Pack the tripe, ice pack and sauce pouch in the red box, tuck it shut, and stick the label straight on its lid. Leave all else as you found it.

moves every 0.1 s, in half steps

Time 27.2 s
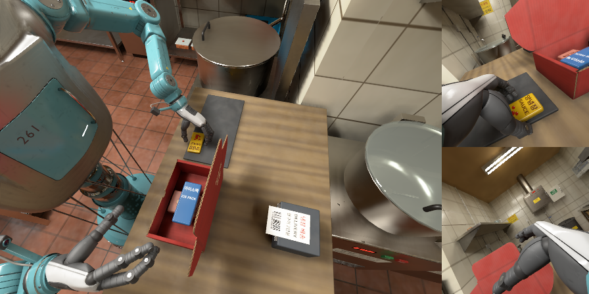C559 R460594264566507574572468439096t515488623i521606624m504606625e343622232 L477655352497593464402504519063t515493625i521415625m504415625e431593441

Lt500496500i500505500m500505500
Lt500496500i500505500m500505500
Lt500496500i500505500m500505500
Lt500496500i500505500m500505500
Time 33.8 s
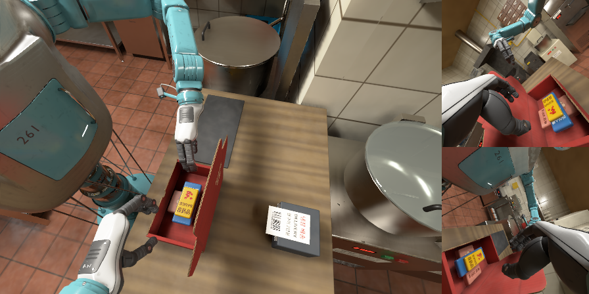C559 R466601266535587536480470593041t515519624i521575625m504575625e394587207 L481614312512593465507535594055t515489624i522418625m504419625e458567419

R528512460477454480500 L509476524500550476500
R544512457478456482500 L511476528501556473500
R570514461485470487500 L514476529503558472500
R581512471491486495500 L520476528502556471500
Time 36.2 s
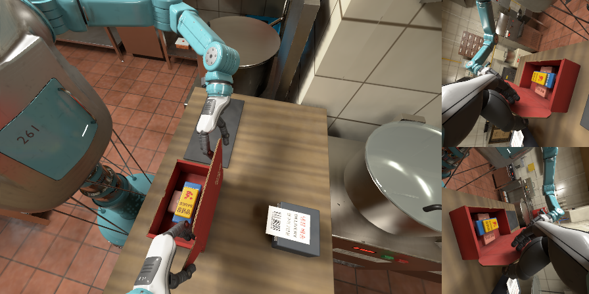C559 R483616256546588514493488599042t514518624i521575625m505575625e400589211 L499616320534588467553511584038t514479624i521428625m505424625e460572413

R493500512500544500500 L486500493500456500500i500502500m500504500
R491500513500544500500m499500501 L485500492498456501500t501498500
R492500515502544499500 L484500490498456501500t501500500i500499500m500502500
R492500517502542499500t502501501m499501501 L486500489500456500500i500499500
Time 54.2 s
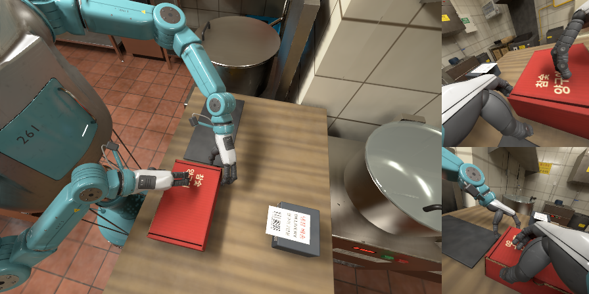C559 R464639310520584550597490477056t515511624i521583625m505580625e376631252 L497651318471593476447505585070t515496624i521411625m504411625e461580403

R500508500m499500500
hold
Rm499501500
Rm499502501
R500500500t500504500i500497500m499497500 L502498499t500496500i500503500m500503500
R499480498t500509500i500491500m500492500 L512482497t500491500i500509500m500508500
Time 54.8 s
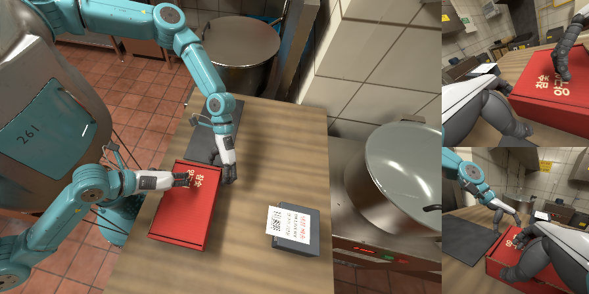C559 R464640310520584550597491477056t515511624i521583625m504580625e376631252 L497651318471593476447505585069t515496624i521411625m504411625e461580403

R504456498t500512500i500487500m500489500 L520460495t500487500i500512500m500512500
R522434490497500493500t500503500i500495500m500501500 L518430496t500488500i500512500m500512500e512456501
R544430477493500486500t500505500i500498500m500499500 L510410498501502497500t500489500i500510500m500511500e511440510
R576454460490502474500t500499500i500499500m500498500 L497408493504510485500t500497500i500505500m500505500e509428514
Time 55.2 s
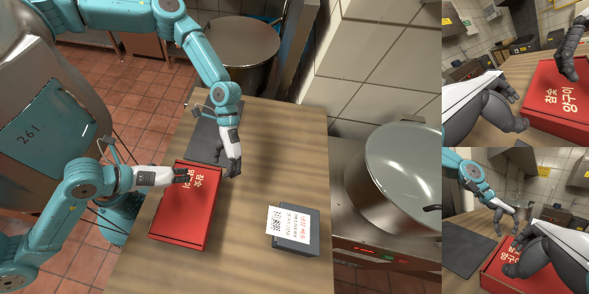C559 R468628308524585548596486477040t515519624i521574625m504575625e384629252 L500638317472593476447506585042t515482624i521425625m504425625e463571404

R602484448487504467500t500503500i500496500 L483422488509518472500t500498500i500504500m500504500
R612502441485504463500t500504500i500496500m500496500 L474448486515524462500t500501500i500501500m499500500
R613504439484504461500i500499500m500499500 L471472485516528455500t500496500i500504500m500502500
R614506438483504459500t501511498i499494499m500497499e528484485 L468488484517530452500t500499500i500501500m500501500
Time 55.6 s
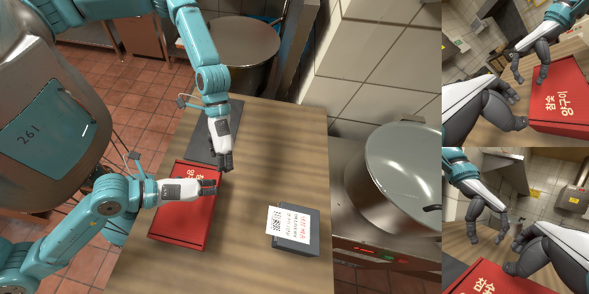C559 R492626296546580538589460478032t515523624i521570625m504570625e390626248 L497626315495599488464509593037t515480624i521429625m504428625e464556405

R615510440483504459500t500499500i500501500m500501500e533482496 L468494484517530452500t500496500i500503500
R611514444485504463500t500506499i500496500m500498500 L469498486517528457500t500499500i500499500
R604522449487504467500t499496501i500502501m500501501 L472500487514524460500
R591536460491502476500t500504500i500497500m500499500 L481500491510518469500
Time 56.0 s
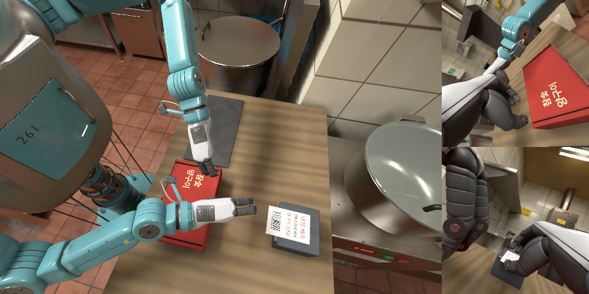C559 R516629283566569528575436481026t516527624i521568625m504569625e399622249 L491625312526597498486506599033t515478624i521430625m504429625e464548400

R577546471495500485500t500497501i500502500 L489498494506512480500
R554544484497500493500i500501500
R532534492 L499500498501502497500
R514518498 L500500500
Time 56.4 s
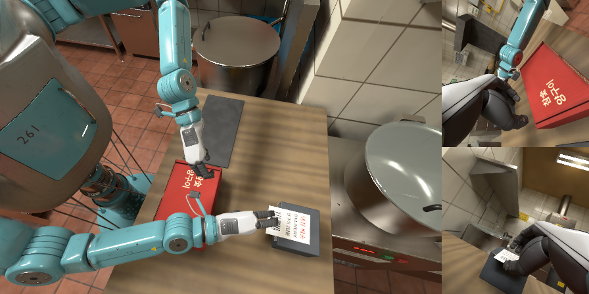C559 R528637278571566526570431483029t515525624i521569625m504569625e407619256 L490625311534594499492504600034t515478624i521429625m504429625e464548400

R504508500m500501501
hold
hold
hold
R506506499
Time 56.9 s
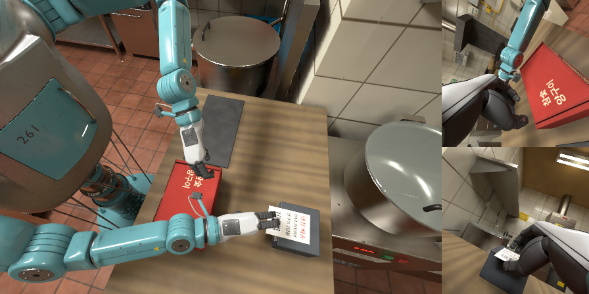C559 R529638278571566526570431483030t515525625i521569625m504570626e407618257 L490625311534594499492504600034t515478624i521429625m504429625e464549400

R514512496
R519514493
R522514494
R522512494
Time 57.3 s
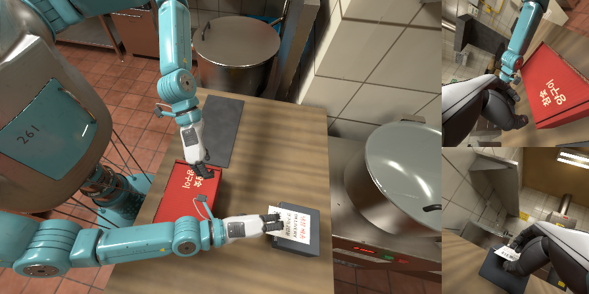C559 R533640277571566526570431483030t515525625i521569625m504570626e411616259 L490625311534594499492504600034t515478624i521429625m504429625e464549400

R522508496
R524506495
R522504494
R512502497
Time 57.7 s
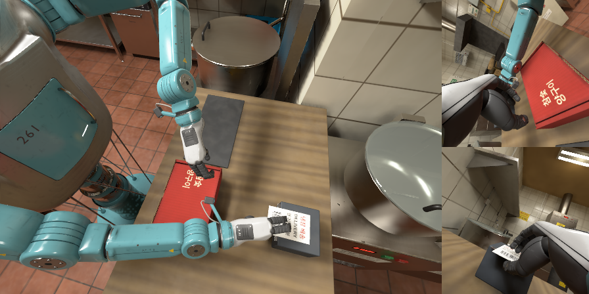C559 R537642276571565526570431483030t515525625i521569625m504570626e417610262 L490625311534594499492504600034t515478624i521429625m504429625e464549400

hold
R500500500
hold
hold
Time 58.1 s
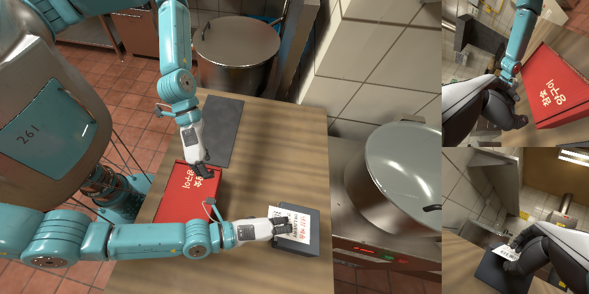C559 R538642276571566526570431483030t515525625i521569625m504570626e418610262 L490625311534594499492504600034t515478624i521429625m504429625e464549400

Rt500505500i500495500m500494500
R498498501
R496498502t500505500i500495500m500494500
R496500500t500505500i500495500m500494500
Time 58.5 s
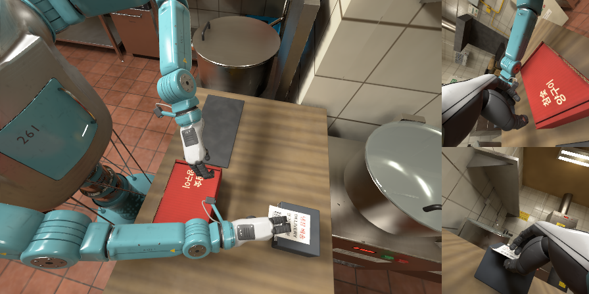C559 R537642276571565526570431483020t516529625i521565625m504564626e418610262 L490625311534594499492504600034t515478624i521429625m504429625e464549400

R496500500t500504500i500495500m500494500
R496500502t500505500i500495500m500494500
R496498502t499505500i500495500m500494499
R494498501t499505500i500495500m500499499
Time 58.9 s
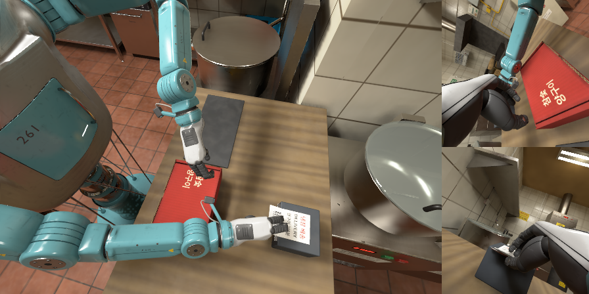C559 R537641277571565526570431483010t516534625i521559626m504559626e416611261 L490625311534594499492504600034t515478624i521429625m504429625e464549400

R494500501t500505500i500495500
R496500500t500505500i500494500
Rt500505500i500494500
R498500501t500501499i500498499
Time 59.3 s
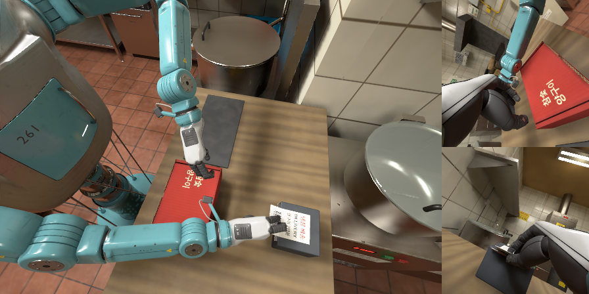C559 R536641277571566526570431483003t515539625i521554627m504559625e415612261 L490625311534594499492504600034t515478624i521429625m504429625e464549400

R496500502t501508497i499494497m500497499
Rt501514494i499489495m500495498
R496500502t502519492i499488493m500493497
R496498502
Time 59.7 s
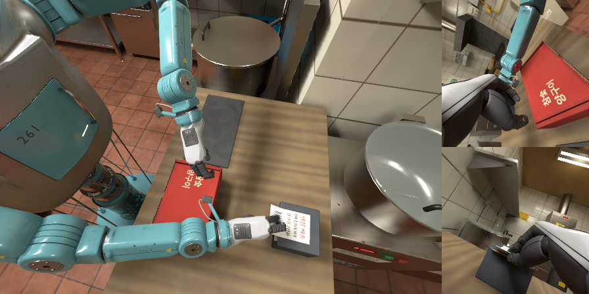C559 R536641277571565526570431483000t515542623i521553626m504557625e415613260 L490625311534594499492504600034t515478624i521429625m504429625e464549400

R502488499t502516493i499487493
R506474499t502514494
R510462498
R514460496m501496498
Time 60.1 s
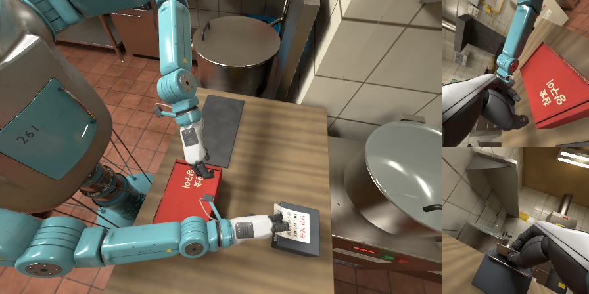C559 R537636277571566526570431483000t515544623i521553625m504556624e415612258 L490625311534594499492504600034t515478624i521429625m504429625e464549400

R515460495t502510496i499489495m501497498
R516460497t501507498i499490496m501498499
R515460495m500497499
R514458498
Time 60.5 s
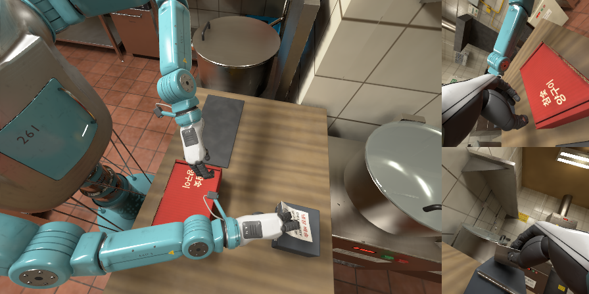C559 R540628276571566526570431483000t515544623i522553625m504557625e418608255 L490625311534594499492504600034t515478624i521429625m504429625e464549400

R513450499i498491496
R504442498
R474442501501500497500
R440452508
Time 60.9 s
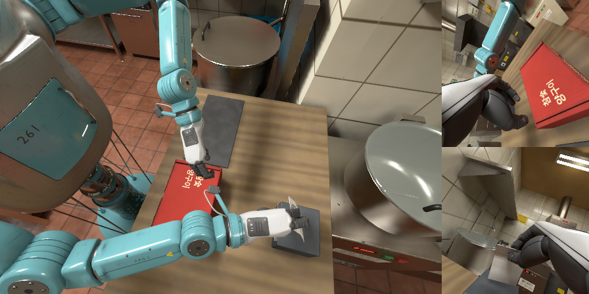C559 R540616276571565526570430483000t515543623i520553625m504557625e418606249 L490625311534594499492505600034t515478624i521429625m504429625e464549400

R409476514498498496500t502509497m500496498e428562469
R392494515497498495500t503511496i500489496e412570482
R386504516499500494500t503512495i500488495m500495497e406566487
R386504516499500494500t503513494i499487494
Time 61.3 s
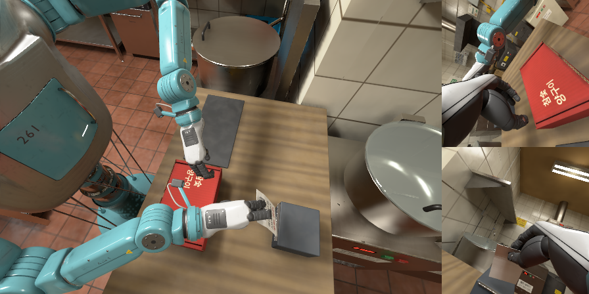C559 R518613279573563526568428484000t515544623i521553625m504556624e401619244 L490625311534594499492505600034t515478624i521429625m504429625e464549400

R386506516t502514494i498486494m501494497
R386506516500500496500
R386504516499500494500
R387504518
